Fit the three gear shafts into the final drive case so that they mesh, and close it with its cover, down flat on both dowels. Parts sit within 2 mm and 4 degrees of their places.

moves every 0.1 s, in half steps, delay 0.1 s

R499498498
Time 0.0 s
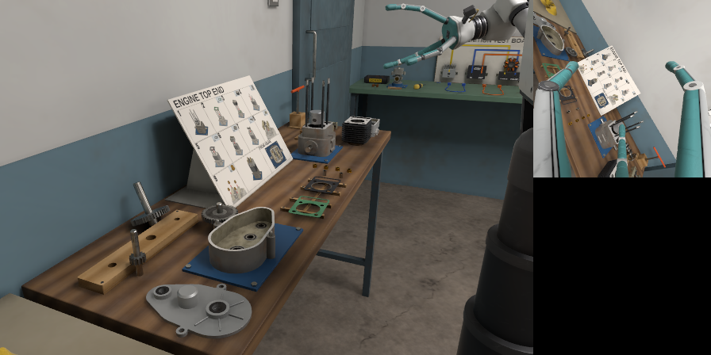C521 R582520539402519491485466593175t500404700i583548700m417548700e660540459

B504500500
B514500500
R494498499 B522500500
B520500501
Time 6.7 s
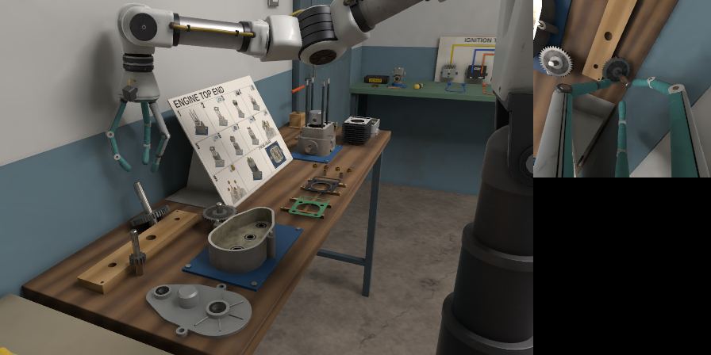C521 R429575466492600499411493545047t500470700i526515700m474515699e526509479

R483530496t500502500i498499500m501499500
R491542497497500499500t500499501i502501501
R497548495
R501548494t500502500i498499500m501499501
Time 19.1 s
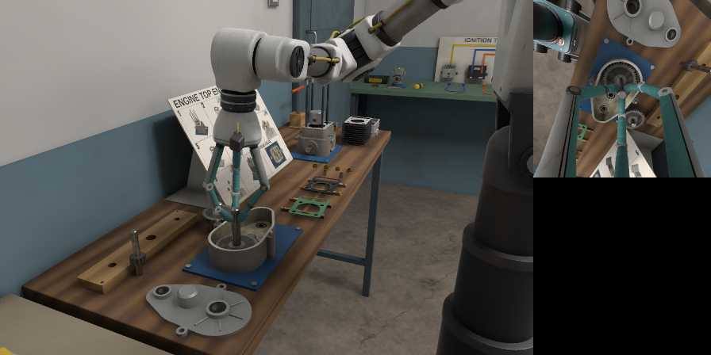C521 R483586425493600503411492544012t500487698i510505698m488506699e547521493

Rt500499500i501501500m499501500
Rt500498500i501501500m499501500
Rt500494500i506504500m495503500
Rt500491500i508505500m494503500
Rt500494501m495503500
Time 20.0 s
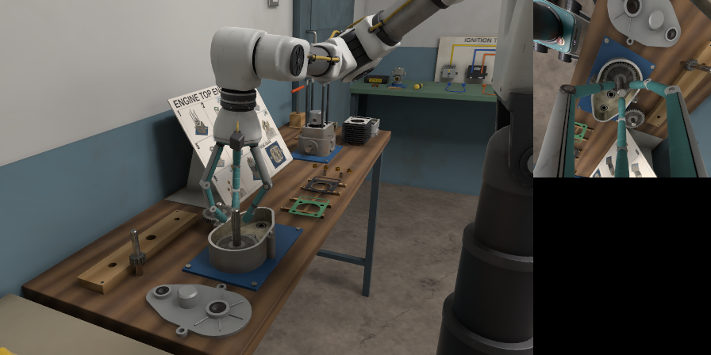C521 R483585425493600503411492544033t500477699i520512699m480511699e546520493

R493450519500494500500t500497500i502501500m498502500
R482456542501488497500e500460533
R476468566500480496500
R466478588498476494500
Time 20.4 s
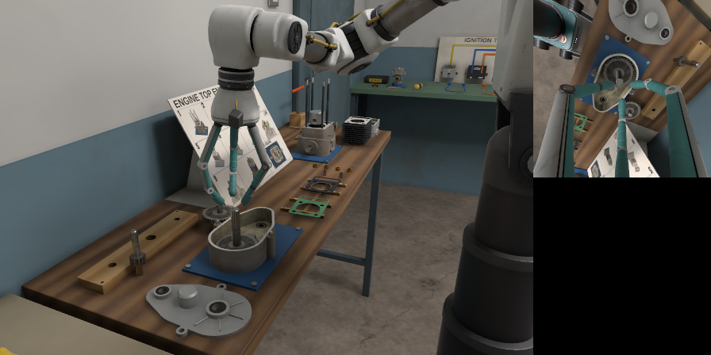C521 R481577429493600503409493541037t500475699i521512700m479513699e545516496

R462490600497472492500
R461504599498472494500
R465518589498474494500
R472536571500480496500
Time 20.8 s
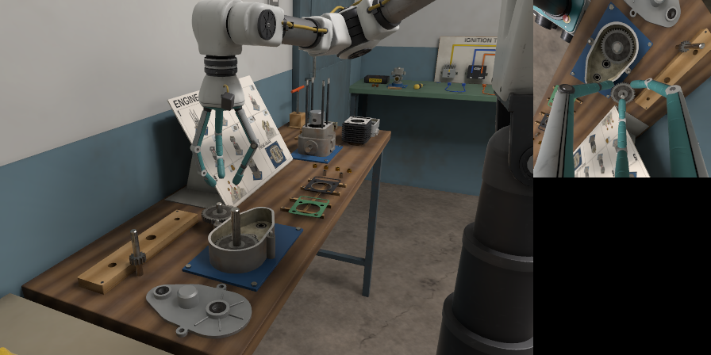C521 R475575446497600500403497526038t500474699i522513700m478513699e548508503

R480548551501486497500
R489550531502492499500
R495546515
R499532503501498502500
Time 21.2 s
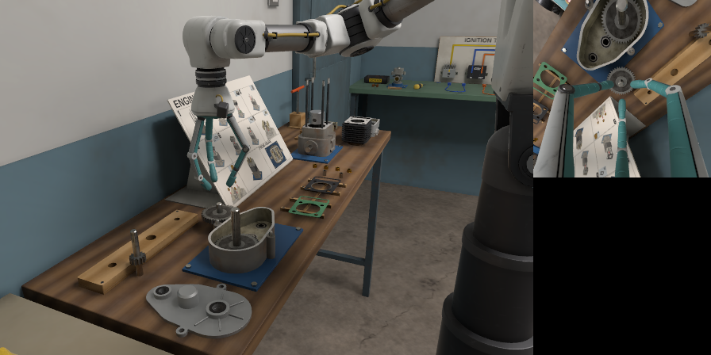C521 R471583457500600500401500516038t500474699i522513700m478513699e550508504

R502520499
R501508497
hold
hold
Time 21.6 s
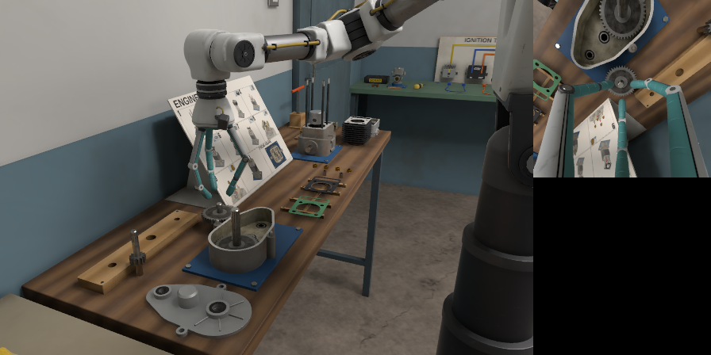C521 R470587458499600500401499515038t500474699i522513700m478513699e550510504

hold
R503512498t500502500i497498500m502498500
R505526497501500497500t500504500i495497500m504497500
R505538497t500504500
R502538496t500506500i494496500m506497500
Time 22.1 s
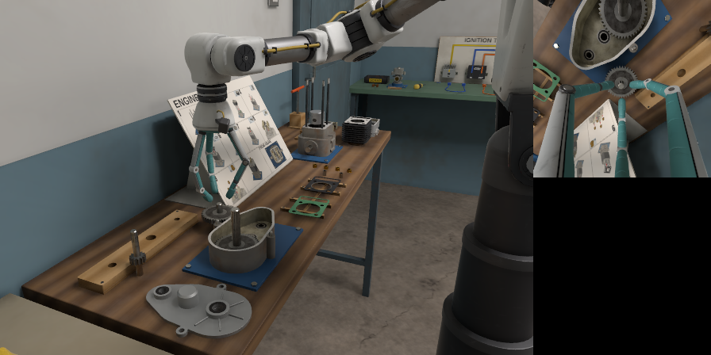C521 R471590458500600500401500515033t500477699i519511700m480511699e550511503

R501532497t500510500m509495500
R501522497t500509500i495497500m504498500
Rt500504500i495498500m504498500
Rt500502499i495497498m505497498
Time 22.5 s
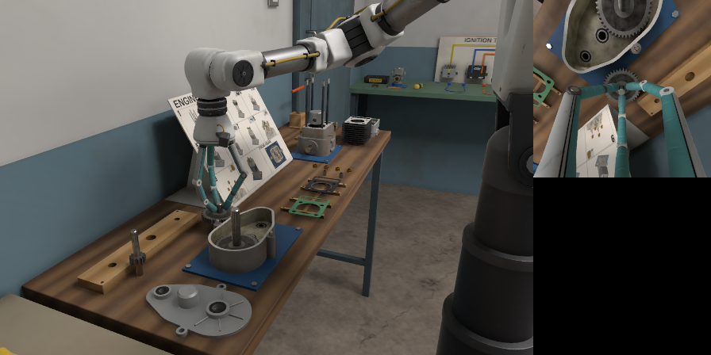C521 R471596458501600500401501515015t500487699i513507700m488507700e550514501

Rt500509496i487493494m514492494
Rt500516494i481489491m520488491
hold
R502494499t500514495
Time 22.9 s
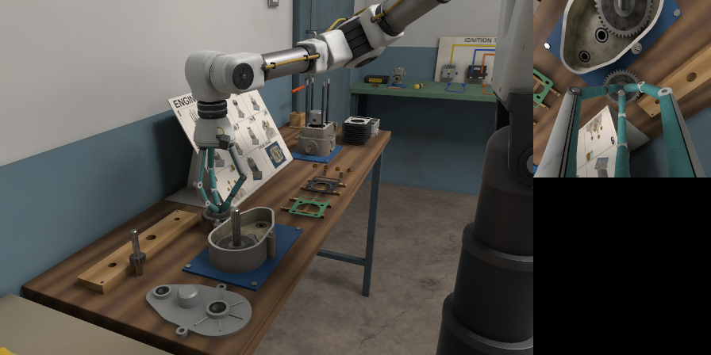C521 R471597458501600500401500515009t500489698i509505698m490506699e551514501

R501476497e499486510
R502454496500498500500e498476516
R508430490500490500500i481489491m520488491
R516418480500480500500t500516494i479488490m522487490
R528424466500462500500
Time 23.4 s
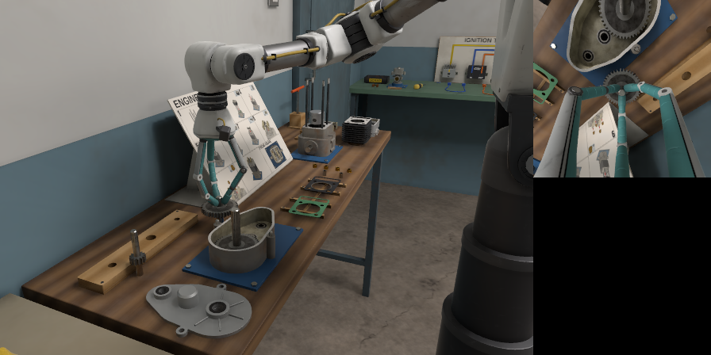C521 R471591457500600500401500513009t500489698i509505698m490505699e550511503

R540442455500446500500
R551466443500432500500
R557484437500426500500
R555496438500428500500
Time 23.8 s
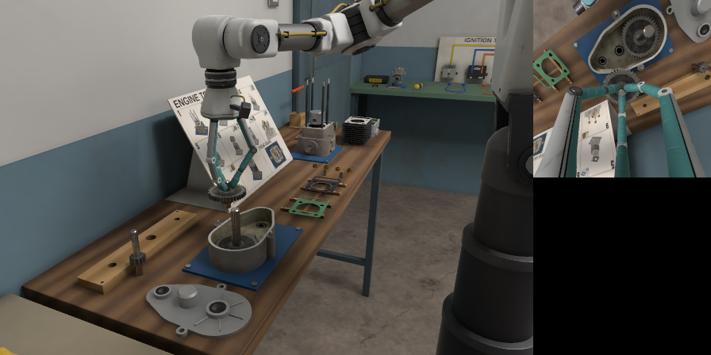C521 R478581450500600500401500483008t500489698i509505698m490505699e551507506

R550506444500434500500
R540516455500448500500
R531524466499462498500
R518524479499478498500
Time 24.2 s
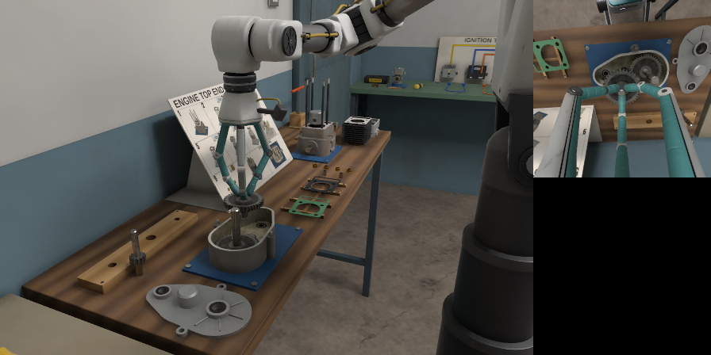C521 R487582440499600500417500444008t500489698i509505698m491505699e551508506

R510520489e503502501
hold
R501500497
hold
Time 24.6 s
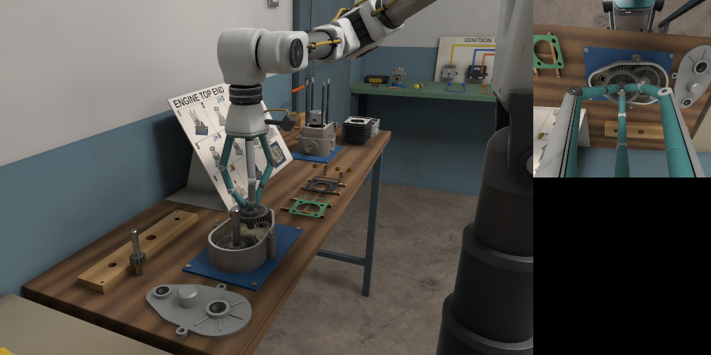C521 R489586438500600500423500436008t500489698i509505698m491505699e551509505

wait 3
R501498497
R501500497501502502500
R501504497501506502500
R501506497500508500500
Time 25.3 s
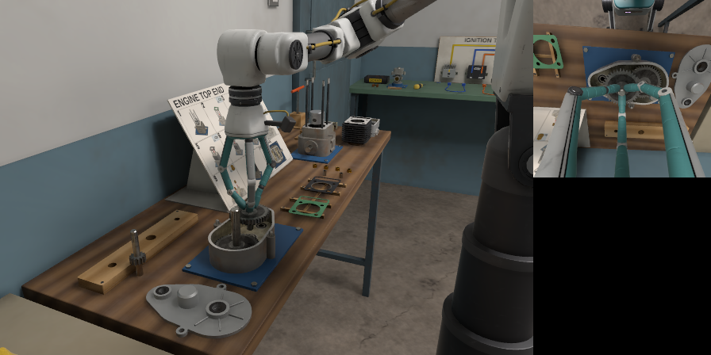C521 R489587438500600500423500437008t500489698i509505698m491505699e551509505

R501506497500508500500
R501506497500506500500
R501506497
R501506497500504500500
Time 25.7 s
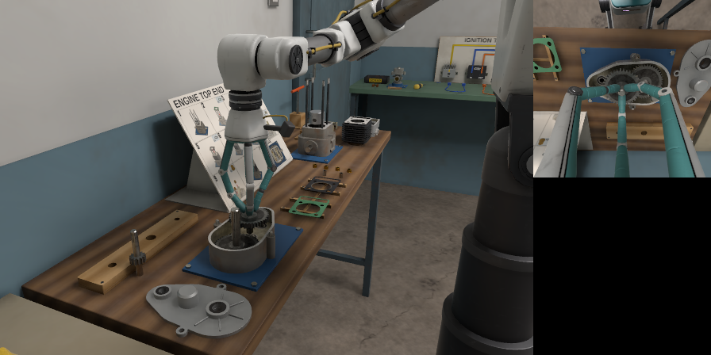C521 R489589438500600500420500440008t500489698i509505698m491505699e551510504

R501506497
R501508497
R501508497
R501508497
